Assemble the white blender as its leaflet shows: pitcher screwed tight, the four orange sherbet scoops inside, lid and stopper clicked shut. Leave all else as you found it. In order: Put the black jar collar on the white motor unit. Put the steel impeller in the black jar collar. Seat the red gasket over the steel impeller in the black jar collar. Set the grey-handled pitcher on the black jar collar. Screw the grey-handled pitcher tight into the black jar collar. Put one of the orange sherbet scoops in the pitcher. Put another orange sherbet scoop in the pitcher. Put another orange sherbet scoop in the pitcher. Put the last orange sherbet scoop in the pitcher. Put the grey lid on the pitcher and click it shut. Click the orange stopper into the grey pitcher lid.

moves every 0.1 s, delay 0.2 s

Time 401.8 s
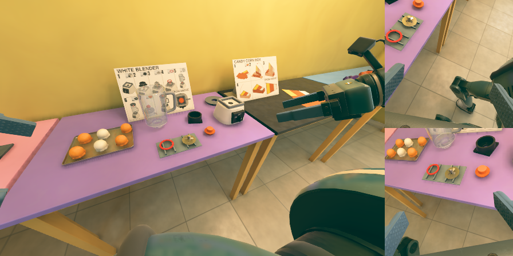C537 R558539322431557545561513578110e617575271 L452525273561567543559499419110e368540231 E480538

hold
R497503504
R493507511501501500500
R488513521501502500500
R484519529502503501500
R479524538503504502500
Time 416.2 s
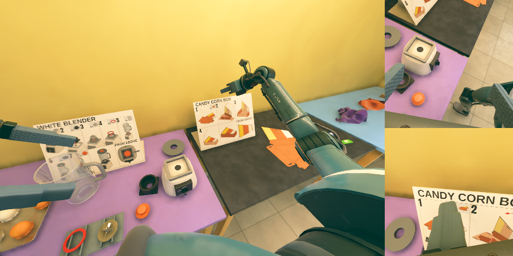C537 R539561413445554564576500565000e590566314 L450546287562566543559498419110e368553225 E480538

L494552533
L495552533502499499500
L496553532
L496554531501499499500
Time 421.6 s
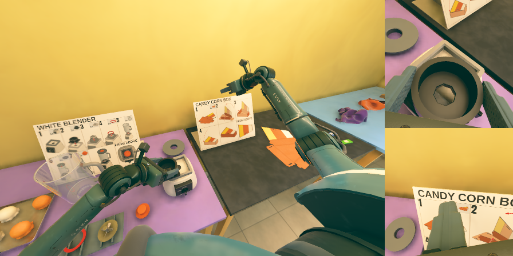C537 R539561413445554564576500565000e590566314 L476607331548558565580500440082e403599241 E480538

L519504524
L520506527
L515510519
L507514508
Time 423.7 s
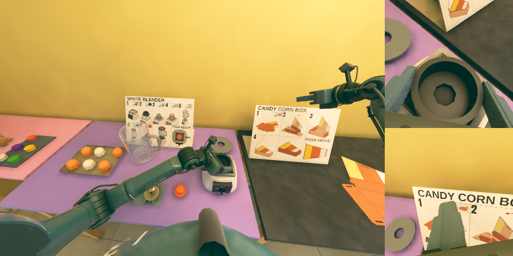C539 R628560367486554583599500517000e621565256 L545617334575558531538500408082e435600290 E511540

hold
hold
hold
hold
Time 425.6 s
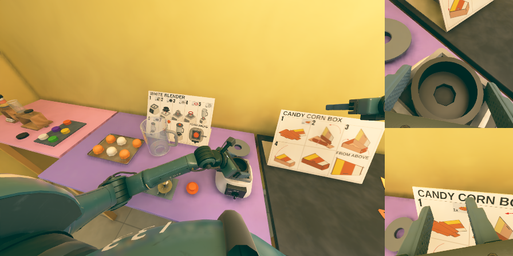C540 R637560358491554584599500510042e623565247 L552617331577559526532500405094e440600294 E515540

L499479503501500499500
L496476508501502498500
L490478520501503496500
L483481533501504495500
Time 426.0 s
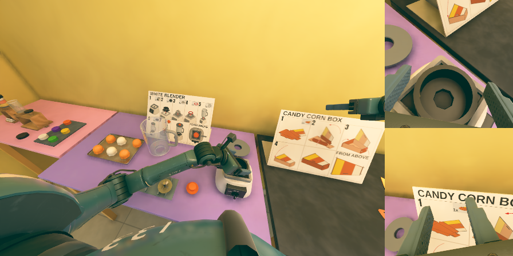C540 R637560358491554584599500510042e623565247 L552609332578557525531500405094e439598297 E515540

L476484543501505496500
L470485549500506499500
L469487549499505503500
L470488544499504505500
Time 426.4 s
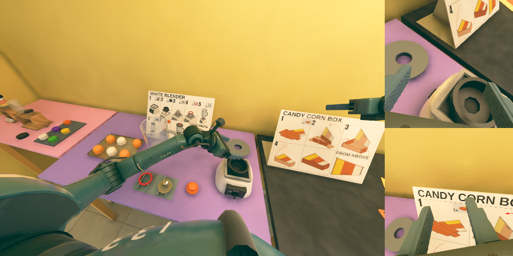C540 R637560358491554584599500510042e623565247 L542602349582553520524500403094e431589305 E515540

L476490533499503504500
L483493523500502503500
R495502499500499500500 L491495513
R486505497500498500500 L496498505500501501500
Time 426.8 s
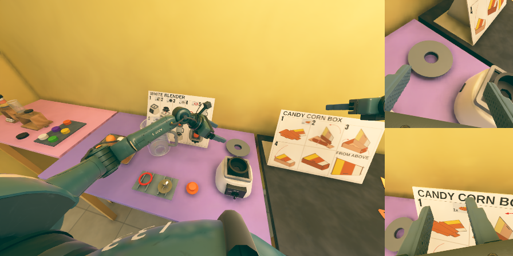C540 R637560358491554584599500510042e623565247 L532598364580558516519500402094e429581311 E515540

R473507495500497500500
R459509492500495500500
R448510491500493500500
R440510490499492500500
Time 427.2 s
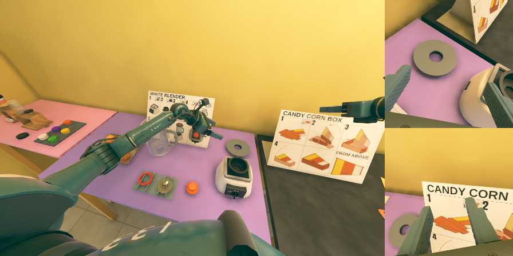C540 R626563356488554583599500515042e623568244 L531597365579559515518500402094e429580311 E515540

R436510489499491500500
R434510489499490500500
R434510489499490500500
R433510489499490501500
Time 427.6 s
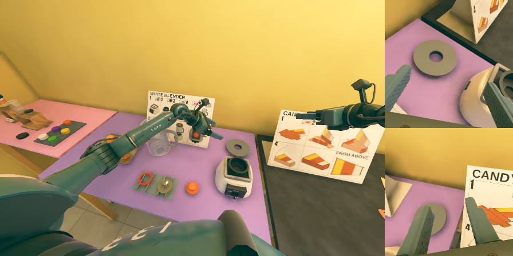C540 R600567351478555581596500527042e621573241 L531597365579559515519501402094e429580311 E515540

R434511488499490501500
R435513487499489500500e485516510
R436515486499489500500
R436517486500489500500
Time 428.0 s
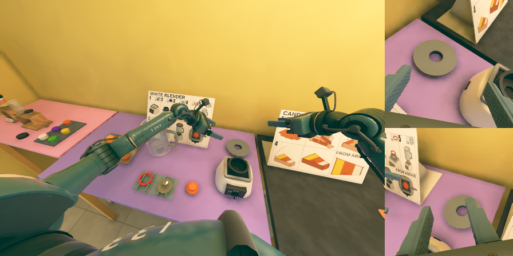C540 R572572346466556576591500541042e617579244 L531597365579559515519501402094e429580311 E515540

R437519485500489500500
R438520485499489500500
R439521484499489500500
R439523483500489500500
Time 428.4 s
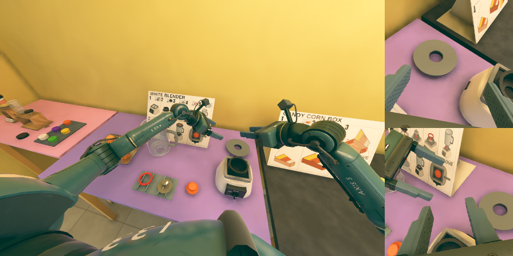C540 R545580340455557569584500554042e608586249 L531597365579559515519501402094e429580311 E515540

R439525482500489500500
R441525482500490500500
R441527482499490500500
R442527482499489500500
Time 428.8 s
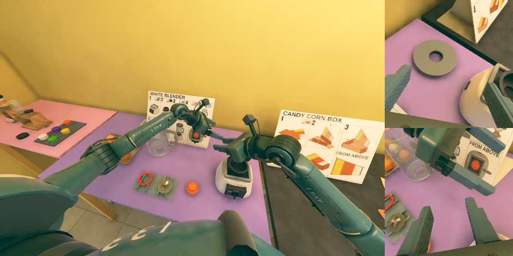C540 R520591333445557561574500567042e597594252 L531597365579559515519501402094e429580311 E515540

R442529481500489500500
R443530481500489500500
R444532482500489500500
R447534484500489500500
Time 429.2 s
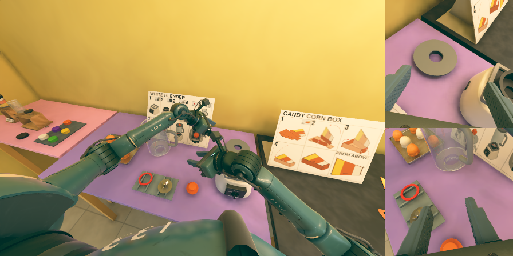C540 R495603326437558551563500578042e584600254 L531597365579559515519501402094e429580311 E515540

R452536486500490500500
R460537490500491500500
R472533495500492500500
R484526499500495500500
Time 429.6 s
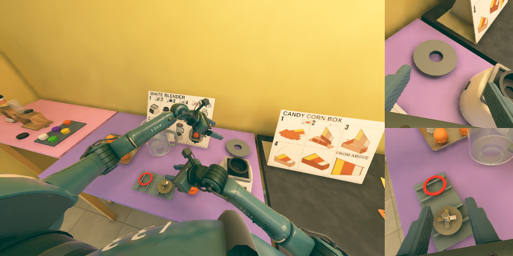C540 R474619320430558541551500586042e573604255 L531597365579559515519501402094e429580311 E515540

R493516501500497500500
hold
hold
hold
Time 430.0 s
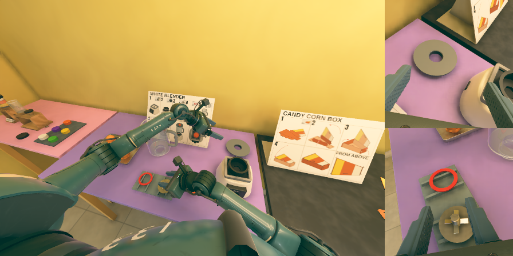C540 R470626320428558537546500589042e570604256 L531597365579559515519501402094e429580311 E515540

hold
R499507502
R498515503
R496522502
R496525503500501500500
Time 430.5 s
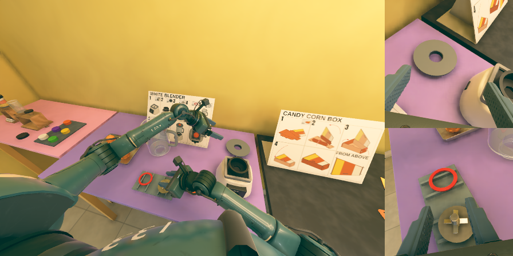C540 R470628321428558537546500589042e569604256 L531597365579559515519501402094e429580311 E515540

R496523502
R497516501
R499508500
hold
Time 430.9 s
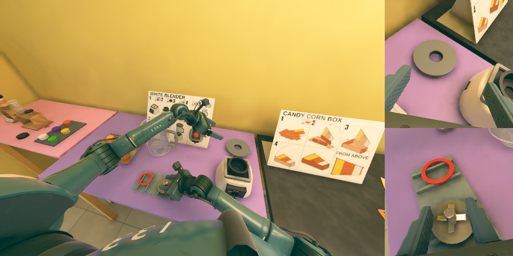C540 R468638322428558538547500588042e567605255 L531597365579559515519501402094e429580311 E515540

hold
R500500500500500500460
R500500500500500500460
R500500500500500500463
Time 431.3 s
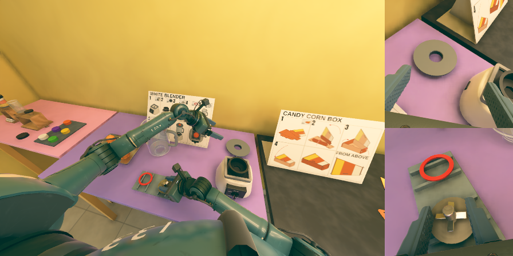C540 R468639322428558538547500588042e567606255 L531597365579559515519501402094e429580311 E515540

hold
hold
hold
R500499501
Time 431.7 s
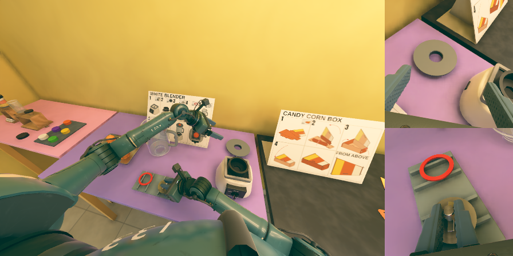C540 R468639322428558538547500589014e567606255 L531597365579559515519501402094e429580311 E515540

R501490501
R503479501
R512468503500502500500
R524462505500503500500
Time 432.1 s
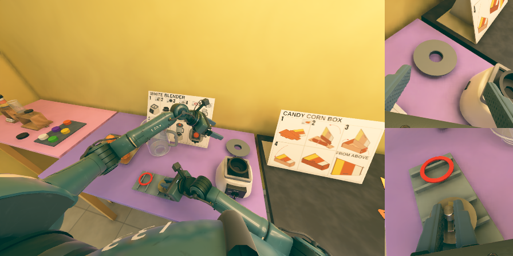C540 R468635322428558538547500588014e567605255 L531597365579559515519500402094e429580311 E515540

R539460507500504500500
R549462508500504500500
R555465509500505500500
R558468509500505500500
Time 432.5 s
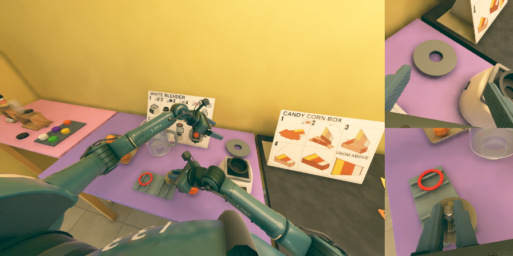C540 R483618324430559542551500586014e579602255 L531597365579559515519500402094e429580311 E515540

R560472508500505500500
R561475508500504500500
R563478508500505500500
R564482507500505500500
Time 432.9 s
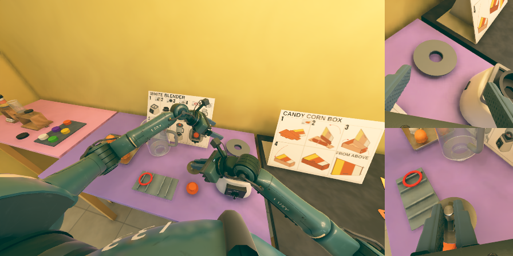C540 R508606327434559547557500582014e597595251 L531597365579559515519500402094e429580311 E515540

R564487506500505500500
R563491507501505500500
R556500506501505500500
R545508504500505500500
